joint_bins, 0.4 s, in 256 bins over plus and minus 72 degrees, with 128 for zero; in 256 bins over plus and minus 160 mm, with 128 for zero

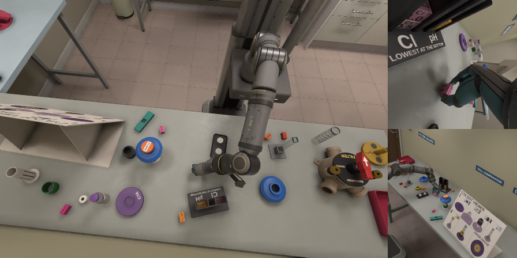R joints 15 55 6 59 -52 71 69, 559 -228 21, -38 -16 -91, 37 -93 0, 14, tips 13 20 104, 13 56 105, 6 36 57. Torso joints 499. Base. Camera 710 -254 680, -42 -1 -91, -9 100 3

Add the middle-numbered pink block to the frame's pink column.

128 126 128 129 128 128 126 1 128 128 128 128 128 128 128 128 126 128 128 128 128
